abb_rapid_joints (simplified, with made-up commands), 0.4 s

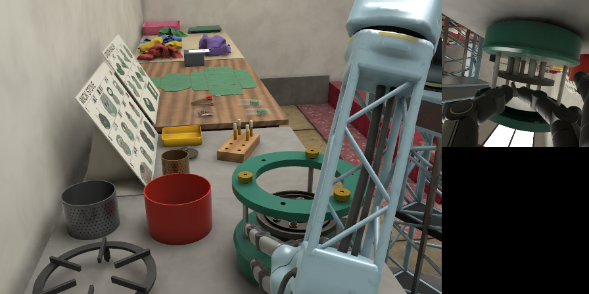R joints -25 65 1 82 -22 106 72, 559 136 123, -65 -71 -26, 76 -64 -12, 4, tips 0 -15 175, 30 95 176, 0 13 178, -30 99 175. Torso joints 507. Base. Camera 967 553 540, -46 -79 -39, -86 51 -3
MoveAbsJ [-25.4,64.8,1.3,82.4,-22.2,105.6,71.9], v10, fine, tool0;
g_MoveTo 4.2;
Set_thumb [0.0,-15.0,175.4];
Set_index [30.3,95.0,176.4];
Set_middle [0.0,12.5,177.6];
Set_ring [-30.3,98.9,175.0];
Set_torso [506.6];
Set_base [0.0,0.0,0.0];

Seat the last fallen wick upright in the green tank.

MoveAbsJ [-24.6,61.4,3.5,79.8,-21.4,102.1,72.1], v150, fine, tool0;
g_MoveTo 0.0;
Set_thumb [0.0,-7.2,171.8];
Set_index [30.3,95.3,175.7];
Set_middle [0.0,0.1,172.5];
Set_ring [-30.3,99.4,174.9];
Set_torso [507.9];
